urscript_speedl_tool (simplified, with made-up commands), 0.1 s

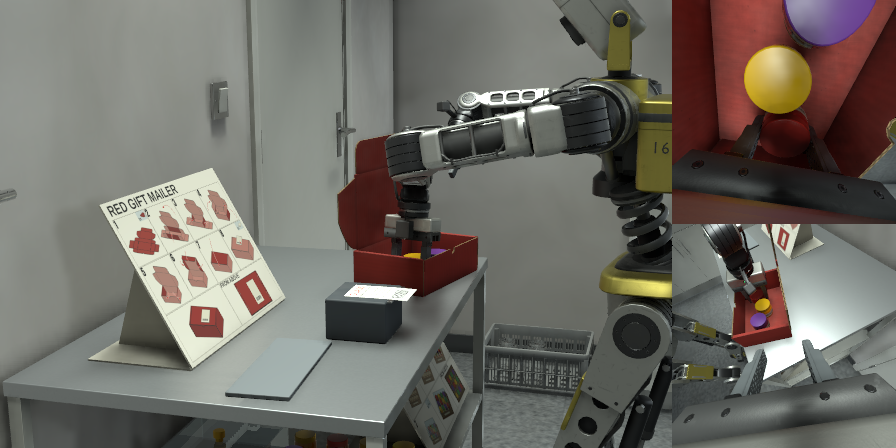R 244 337 2243, -42 67 -62, -83 0 56, 50. L 146 509 1945, -7 99 -11, 83 0 -55, 54. Base. Camera 1355, 0 20 98, 100 2 0

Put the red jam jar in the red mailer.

right: speedl(in_tool([0.088, 0.032, 0.084, 0.00, 0.00, 0.00]), a=5)
right: rq_move(115)
left: speedl(in_tool([-0.006, 0.000, -0.040, 0.00, 0.00, 0.00]), a=5)
left: rq_move(87)
set_base([0.000, 0.000, 0.00])
